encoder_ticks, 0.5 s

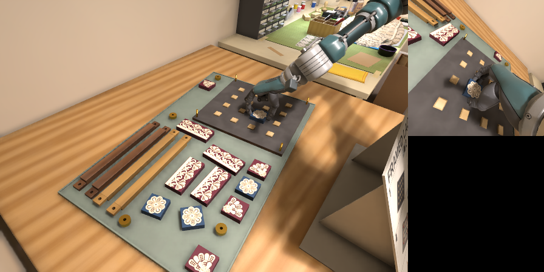R joints 56 76 -93 119 21 -52 87, 446 -295 37, 0 2 -100, 97 -23 0, 44, tips 15 18 124, 24 76 126, 6 77 125, -10 43 56, -22 42 51. Torso joints 695. Base. Camera 407 396 522, 23 -71 -66, -94 -34 3
2681,2909,988,3400,2281,1451,3036,44,15,18,124,24,76,126,6,77,125,-10,43,56,-22,42,51,695,0,0,2048

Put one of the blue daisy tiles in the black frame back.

2682,2909,988,3400,2282,1451,3035,50,14,14,125,24,80,126,6,80,125,-10,43,56,-22,42,51,695,0,0,2048
